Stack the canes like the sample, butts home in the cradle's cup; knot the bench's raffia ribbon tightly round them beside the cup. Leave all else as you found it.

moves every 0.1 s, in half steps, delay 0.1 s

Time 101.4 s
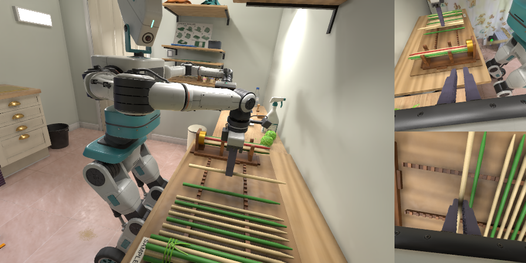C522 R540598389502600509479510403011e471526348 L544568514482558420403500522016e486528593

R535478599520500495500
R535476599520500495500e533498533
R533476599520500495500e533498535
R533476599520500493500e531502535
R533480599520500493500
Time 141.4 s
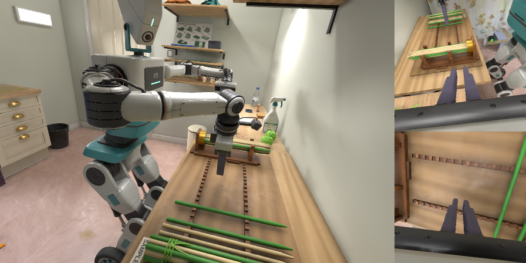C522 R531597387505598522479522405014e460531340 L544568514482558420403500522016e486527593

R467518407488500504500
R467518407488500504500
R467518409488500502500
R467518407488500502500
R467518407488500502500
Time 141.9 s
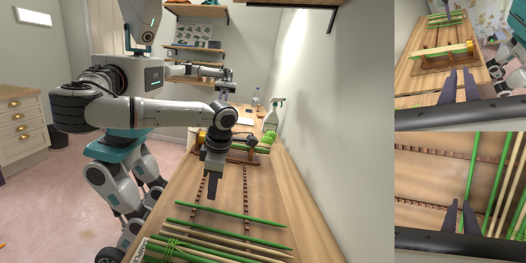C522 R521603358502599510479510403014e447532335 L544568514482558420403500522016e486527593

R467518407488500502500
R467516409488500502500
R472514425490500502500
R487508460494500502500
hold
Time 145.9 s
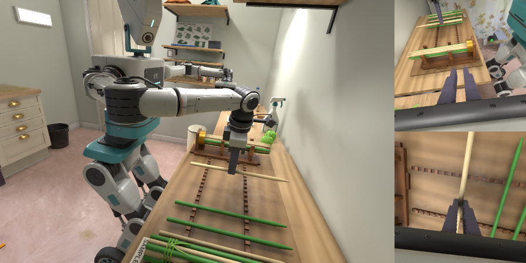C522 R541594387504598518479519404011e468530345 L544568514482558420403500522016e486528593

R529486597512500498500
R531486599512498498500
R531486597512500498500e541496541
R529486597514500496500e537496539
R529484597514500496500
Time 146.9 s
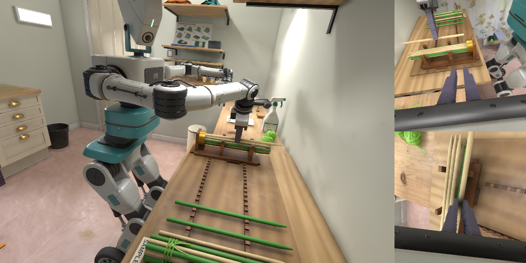C522 R556588441511589544482545413011e488532366 L544568514482558420403500522016e486527593

R507520526508500496500
hold
R500500500
hold
R500504498
R500514500
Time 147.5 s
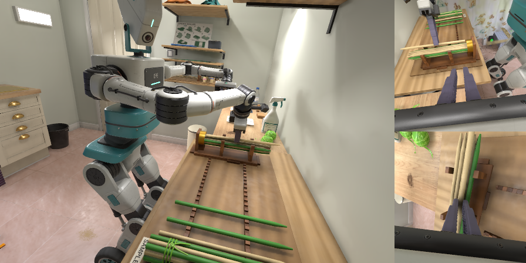C522 R557592446513587548482550415011e489536368 L544568514482558420403500522016e486527593

R500524500
R496518500
R490504502
R480500505
R470500507
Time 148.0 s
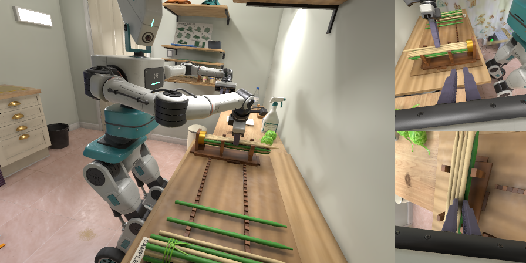C522 R557595446513587548482550415011e488538367 L544568514482558420403500522016e486527593

R464500507
R466500507
R480500505e492494488
Re498490496
hold
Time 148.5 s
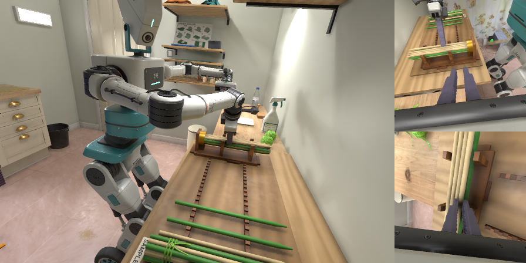C522 R549595448514587548482550415011e486537363 L544568514482558420403500522016e486527593

hold
R500500500500500500500
hold
hold
hold
R498500500500500500506
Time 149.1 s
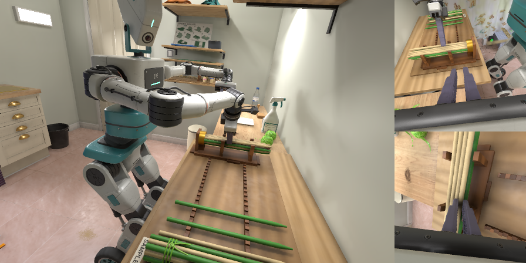C522 R549595448514587548482550415011e486537363 L544568514482558420403500522016e486528593

hold
hold
hold
hold
R498486494500498500500
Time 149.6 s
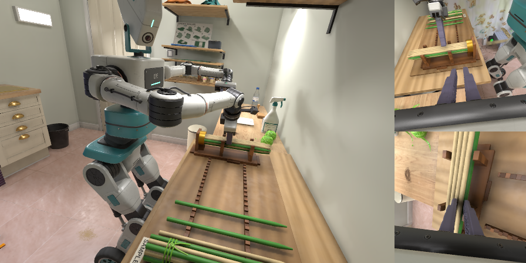C522 R549595448514587548482550415017e485537363 L544568514482558420403500522016e486528593

R494472484500498500497
R491470460494500504500
R492480436488500508500
R490492418484498508500
R481504411482498509500
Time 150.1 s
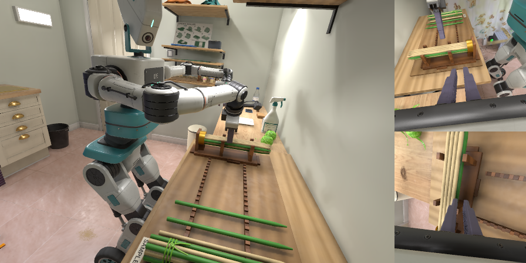C522 R547590437511590543481544412014e483533360 L544568514482558420403500522016e486528593

R471514407484500506500
R467520409484500504500
R465522411484500504500
R465522413486500504500e457492463
R465522413486500502500
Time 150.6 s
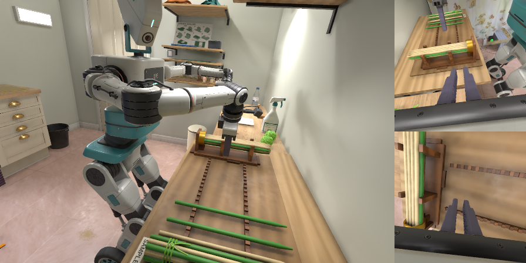C522 R539594412506596529480530407014e474532350 L544568514482557420403500522016e486528593

R465520413486500502500
R465522411486500504500
R465522411484500504500
R465522413484500504500
R465522411486500504500
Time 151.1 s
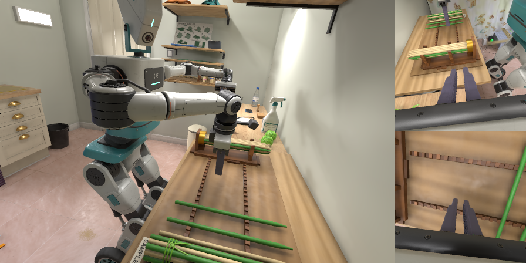C522 R529600387504599516479516404014e462531341 L544568514482557420403500522016e486528593

R465522411486500504500
R465522411486500504500
R467522415486500502500
R468520419486500502500e466498485
R478514447490500502500e480496491
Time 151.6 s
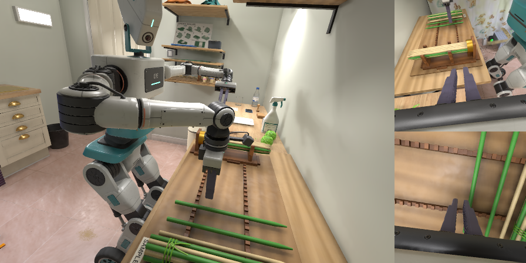C522 R520606363501600503479503402014e450533336 L544568514482558420403500522016e486528593

R493504480e494498498
hold
hold
hold
hold
R526506495
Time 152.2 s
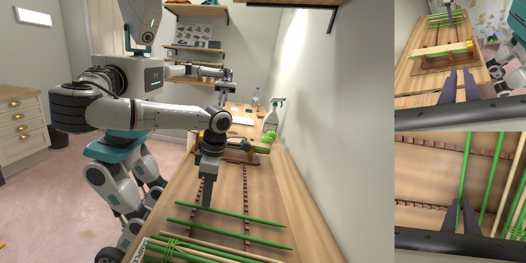C522 R518607358500600500479500402014e447532334 L544568514482558420403500522016e486527593

R550512492
R554516492
R544518493
R526522495
R510526498
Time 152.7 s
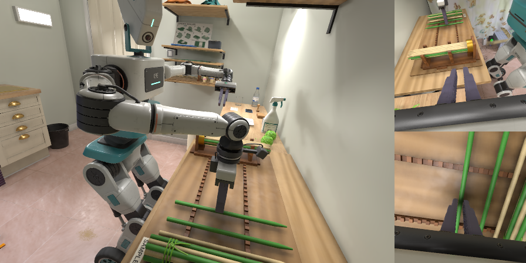C522 R530611356500600500479500402014e456534338 L544568514482558420403500522016e486527593

R500518498
hold
hold
R500498500500500500495
hold
hold
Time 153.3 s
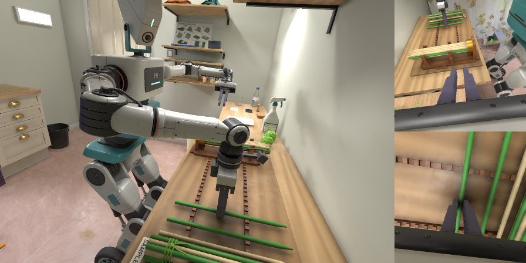C522 R530614356500600500479500402014e457535339 L544568514482558420403500522016e486527593

hold
R502496502
R502474504
R506450514500500500497
R517442539502500500500
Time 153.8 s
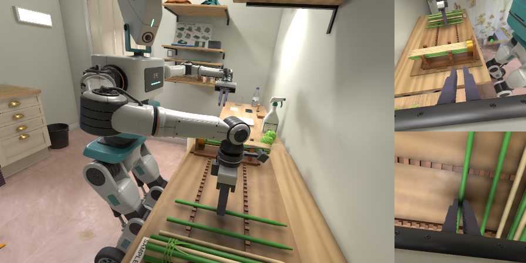C522 R530612356500600500479500402011e458534339 L544568514482558420403500522016e486527593

R530448569504500500500e535476521
R535460589508500498500
R531470597514500498500
R531476599516498498500
R531478601516500498500
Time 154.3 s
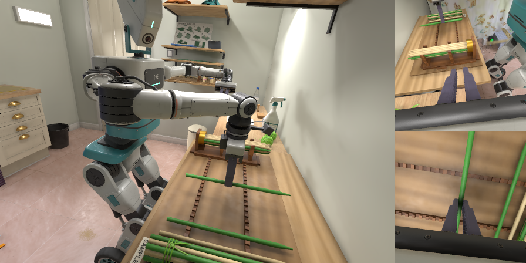C522 R537599376502600506479507403011e466530344 L544568514482558420403500522016e486528593

R531480603516500496500
R531480601518500495500
R531478601518500495500
R531478601516500496500e535496535
R531478601516500496500e537494539
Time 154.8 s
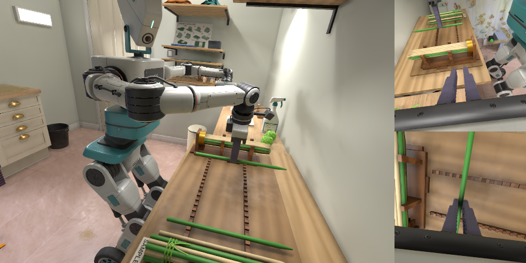C522 R546593404505598522479522405011e477530353 L544568514482558420403500522016e486528593

R531478599516500496500
R531482601518500495500
R529486603520500493500
R527490603520500491500
R525496601520500491500
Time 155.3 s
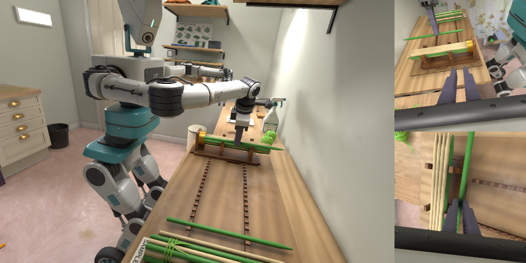C522 R554588433508592537481538410011e487531365 L544568514482558420403500522016e486528593

R521508589516500492500
R516516570510502494500
R509512538
R502504512502500498500
hold
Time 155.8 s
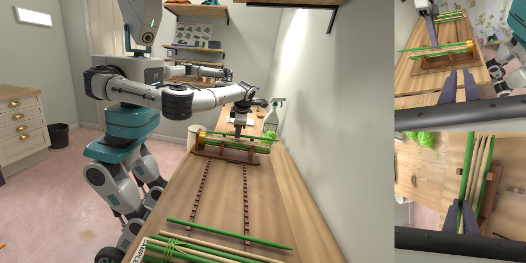C522 R559589454513587547482549415011e492535374 L544568514482558420403500522016e486528593

hold
hold
hold
R500512500
R500524500
R496518500
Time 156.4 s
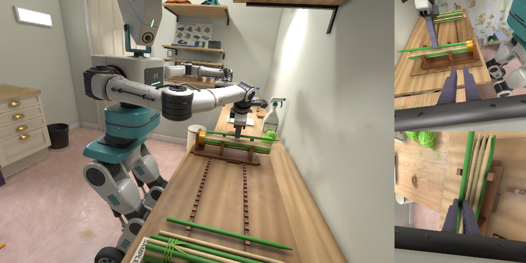C522 R559590454514587548483550415011e492536373 L544568514482558420403500522016e486528593

R492506502
R478502505
R468502507
R464502507e489490480
R466500507
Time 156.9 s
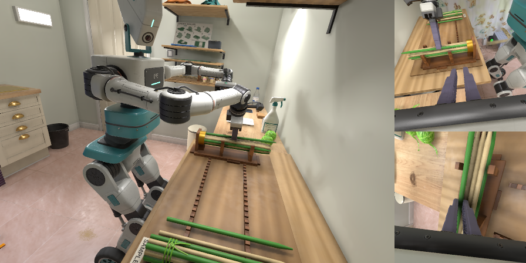C522 R555593455514587548483550415011e490537371 L544568514482558420403500522016e486528593

R476500505500498502500
hold
hold
hold
R500500500500500500500
hold
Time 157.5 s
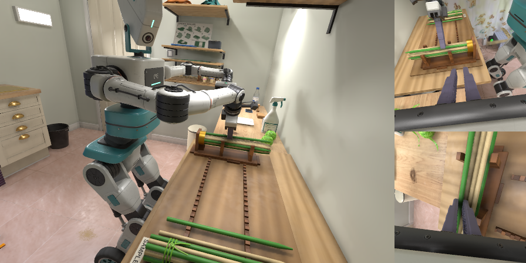C522 R550593456514587548483550415011e489536368 L544568514482558420403500522016e486528593

hold
hold
R500500500500500500500
hold
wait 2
R500500500500500500506
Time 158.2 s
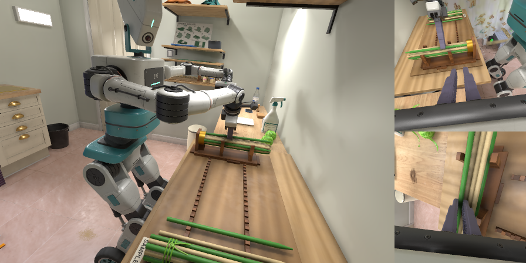C522 R550593456515586548483550415011e489536368 L544568514482558420403500522016e486528593

hold
hold
hold
hold
R496494492
R491478482498498502497
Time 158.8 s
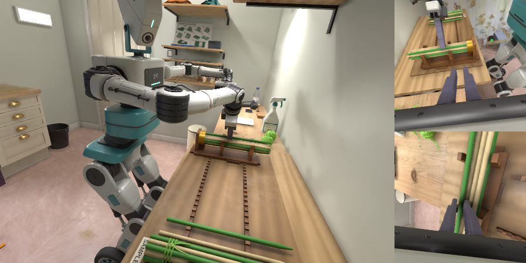C522 R550592456515586549483551415017e489536368 L544568514482558420403500522016e486528593

R491472458496498504500
R490480430492500506500
R487490406488500508500
R485492396486498508500
R479500395486500506500
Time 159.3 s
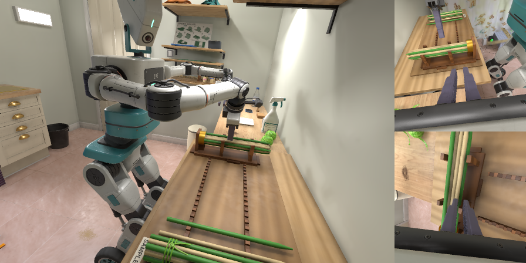C522 R547587438510590542481543412014e485532362 L544568514482558420403500522016e486528593

R471512397486500504500
R465520399486500502500
R465522399488500502500e449494454
R465522399488500504500
R465520399488500504500
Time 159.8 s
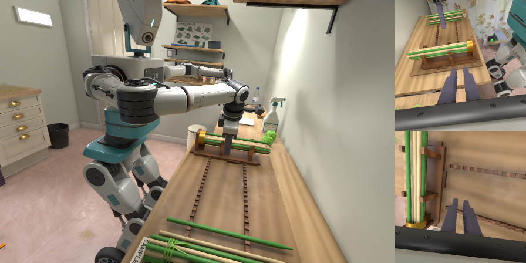C522 R539591409507595531480532407014e472531349 L544567514482557420403500522016e486528593

R465522399488500504500
R465522401488500502500
R465522399488500502500
R465520399488500504500
R465520399486500504500
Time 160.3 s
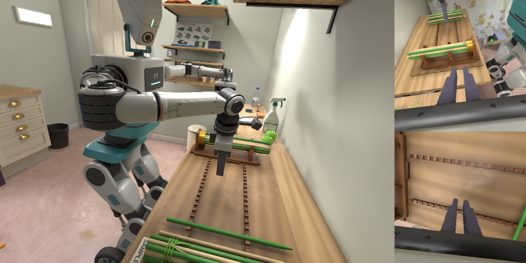C522 R529597381505598521479522405014e458532339 L544568514482557420403500522016e486527593

R465520399486500502500
R465520399488500502500
R465520399488500504500e462498485
R465522399488500504500e464498487
R465520399488500502500e464502491
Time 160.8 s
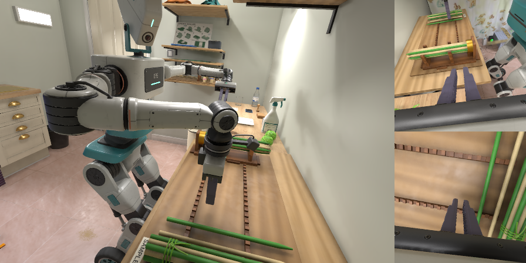C522 R520603353502600510479510403014e446533334 L544568514482558420403500522016e486527593

R465520399488500502500e466502491
R467520401488500502500e472500493
R476514429490500502500
R489506470
hold
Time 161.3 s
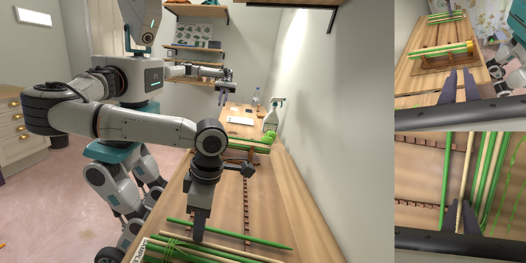C522 R512607330500600501479501402014e437533332 L544567514482558420403500522016e486528593

hold
hold
hold
R526506495
R548512491
R550516492
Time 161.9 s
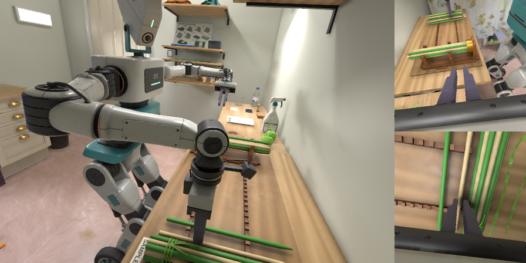C522 R514608329500600500479500402014e439533332 L544567514482558420403500522016e486528593

R540518493
R524522495498500498500
R508524498
R500516498
hold
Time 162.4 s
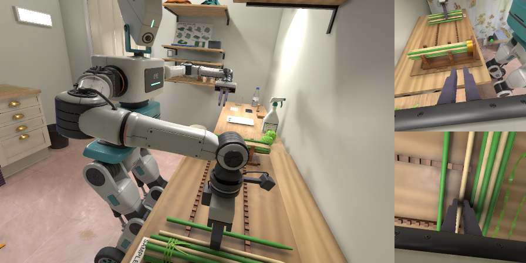C522 R523613327500600500479500402014e449535335 L544568514482558420403500522016e486528593

R500500500
R500500500500500500495
hold
hold
hold
hold
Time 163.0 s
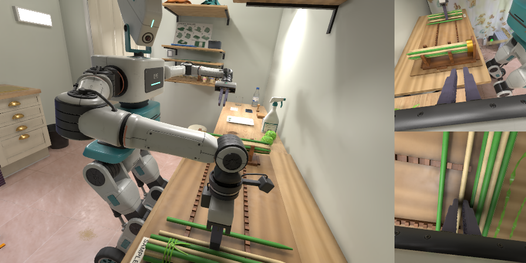C522 R523614327500600500479500402011e448536335 L544568514482558420403500522016e486528593

hold
R500496500
R502476504
R506452510
R515444536
R526448561502500500500
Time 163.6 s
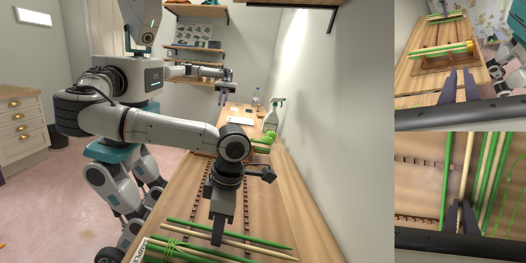C522 R523607329500600500479500402011e448534335 L544568514482558420403500522016e486528593

R530462581506500500500
R531476591510500498500
R529482595512500498500e528490513
R529484597512500498500
R529486597512500498500
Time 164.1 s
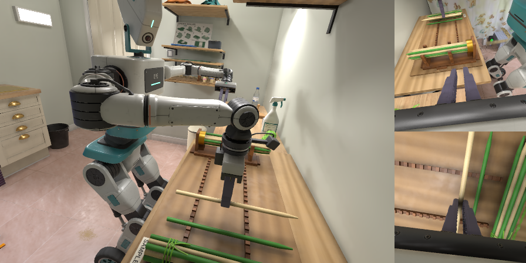C522 R532599353502600507479507403011e455531338 L544568514482558420403500522016e486528593

R529486597512500498500
R529486595510500498500
R529486597512500498500
R529486597512500498500
R527486595512500498500
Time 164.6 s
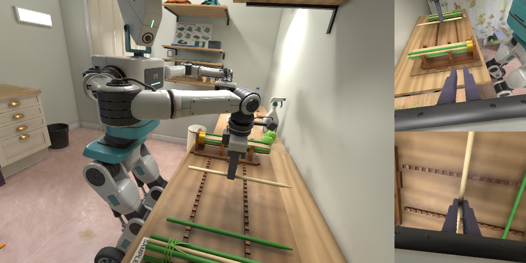C522 R539595380504598517479517404011e465531343 L544568514482558420403500522016e486528593

R527486595512500498500e535494527
R529486595512500498500
R529484595510500496500
R529486595510500496500
R529486597512498498500
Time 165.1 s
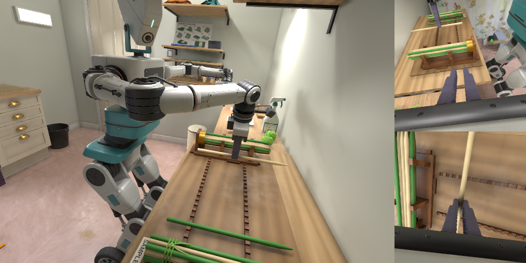C522 R547591407506596527479527406011e476530352 L544568514482558420403500522016e486528593

R529486597512500498500
R527486595512500496500
R527488595514500494500
R525492597516500494500
R523498595518500491500e523510533
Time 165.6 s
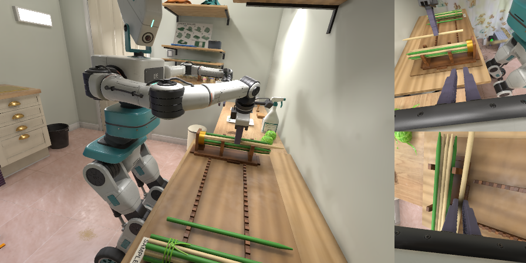C522 R554587434509592538481539410011e486531364 L544568514482558420403500522016e486528593

R521508583516500492500
R516516564514502494500
R509512534
R502504508
hold
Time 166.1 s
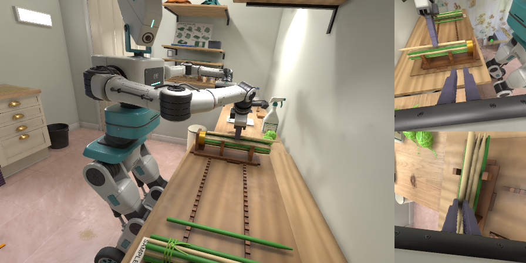C522 R558589451513587548482549415011e491535372 L544568514482558420403500522016e486528593

hold
R500514500
R498524500
R496518500
R492506502
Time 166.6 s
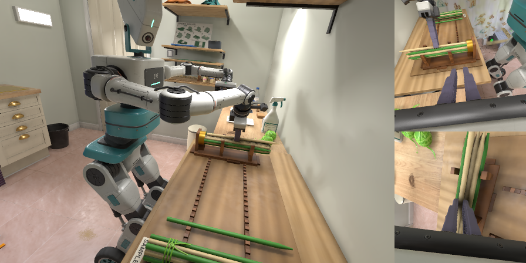C522 R558592451513587548482550415011e491537371 L544568514482558420403500522016e486528593

R478500505
R468500507
R464500507
R466500507
R478500505500498500500
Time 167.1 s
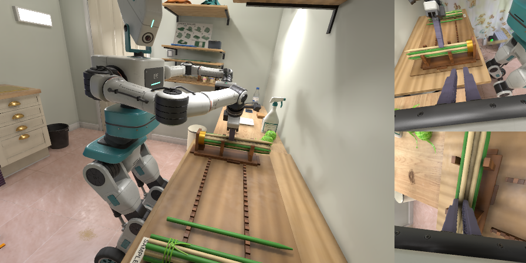C522 R551593453514587548482550415011e489537368 L544568514482558420403500522016e486528593

hold
hold
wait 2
R500500500500500500500
hold
hold
